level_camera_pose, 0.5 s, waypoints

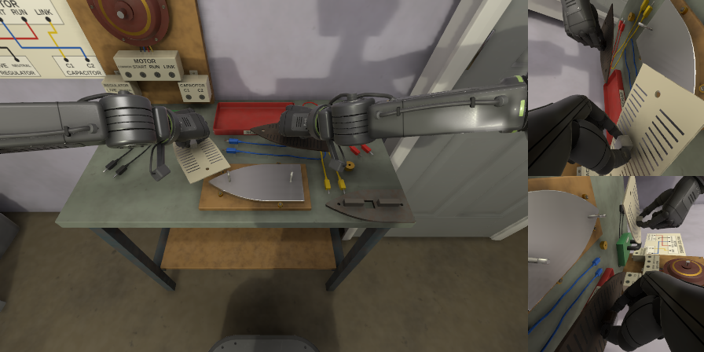R 71 401 448, 11 71 69, -99 0 16, 6, tips 13 26 104, 13 52 105, 5 37 53, -8 35 47, -18 35 43. L -161 396 403, -28 85 43, -84 0 -54, 4, tips 13 -27 104, 14 -51 105, 5 -38 53, -8 -35 48, -18 -34 44. Base. Head 0 52. Camera 523, 0 79 61, 100 0 0
R518600362511571569401500516006t500500500i500500500m500500500r500500500l500500500 L460599351472585543416500446004t500500500i500500500m500500500r500500500l500500500 B500500500 E500500

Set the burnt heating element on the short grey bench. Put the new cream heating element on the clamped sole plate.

R548614392526571565407500538000t501514495i502486495 L487598345452586518468502405000t501487496i502513496l500499499 E499499
